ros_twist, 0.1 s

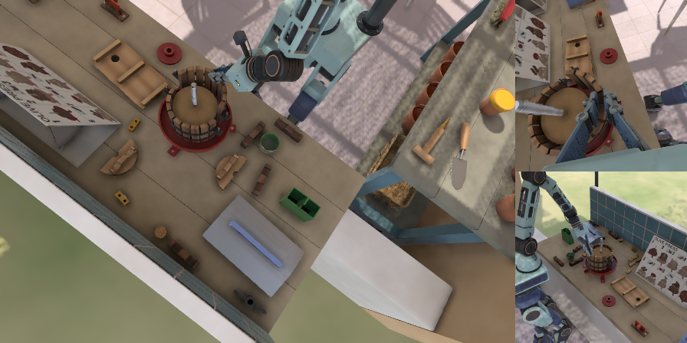R 396 -75 209, 7 -62 -78, -99 -11 0, 12. Base. Camera 774 256 1019, -29 -6 -96, -67 73 16

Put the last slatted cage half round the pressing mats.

twist: {linear: {x: 0.013, y: 0.003, z: -0.010}, angular: {x: 0.00, y: 0.00, z: 0.00}}
gripper: {position: 0.000}
cmd_vel: {linear: {x: 0.000, y: 0.000}, angular: {z: 0.00}}
